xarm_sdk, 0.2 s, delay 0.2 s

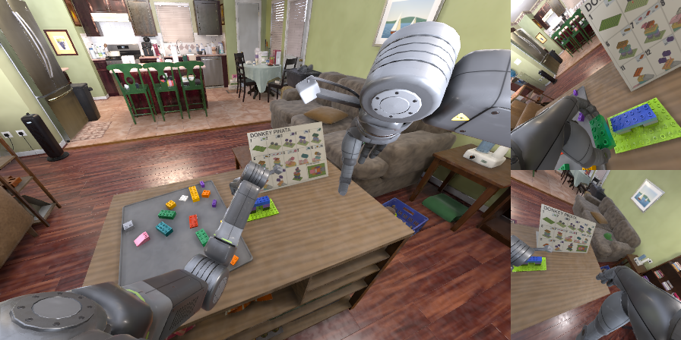R 437 6 427, 0 0 -100, 100 0 0, 96, tips 15 -12 123, 21 106 124, 4 106 125, -13 107 122, -28 104 102. L 558 314 111, 0 0 -100, -57 -82 0, 58, tips 15 -9 124, 23 -83 125, 6 -83 125, -10 -42 56, -22 -42 51. Base. Camera 73 38 661, 73 35 -59, 43 -90 0
right.set_servo_cartesian([437.2, 6.1, 426.8, -179.9, 0.1, 89.9])
right.set_gripper_position(850)
right.move_thumb(14.9, -12.0, 123.1)
right.move_index(21.1, 105.6, 124.2)
right.move_middle(3.9, 106.3, 125.3)
right.move_ring(-12.5, 106.7, 121.6)
right.move_little(-28.2, 104.3, 102.2)
left.set_servo_cartesian([557.7, 314.3, 111.2, -180.0, 0.2, -34.8])
left.set_gripper_position(518)
left.move_thumb(15.3, -9.3, 124.4)
left.move_index(23.3, -82.8, 125.2)
left.move_middle(5.8, -82.9, 125.2)
left.move_ring(-10.5, -42.4, 55.9)
left.move_little(-22.1, -42.0, 50.7)
base.move(0.0, 0.0, 0.0)

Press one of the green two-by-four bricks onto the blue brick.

right.set_servo_cartesian([437.4, 6.7, 426.8, -179.9, 0.1, 89.9])
left.set_servo_cartesian([630.2, 262.6, 107.4, -180.0, 0.0, -46.2])
left.set_gripper_position(387)
left.move_thumb(16.2, -27.8, 122.4)
left.move_index(22.6, -73.8, 124.5)
left.move_middle(5.6, -73.8, 123.9)
left.move_ring(-10.7, -42.6, 55.7)
left.move_little(-21.5, -41.6, 51.0)
base.move(-0.1, 0.2, 0.0)
